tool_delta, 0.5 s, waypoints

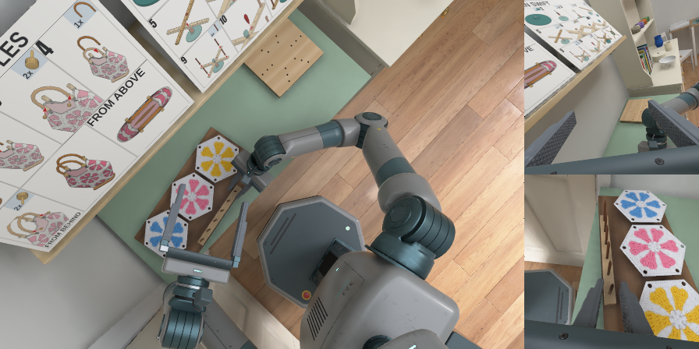R -100 1136 1, -44 79 -43, -70 0 72, 29. L -110 723 -17, 18 29 94, 92 27 -27, 128. Camera 1201, -1 100 5, 100 1 0

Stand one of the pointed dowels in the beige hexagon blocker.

R500500505500500500471 L500500500500500500500
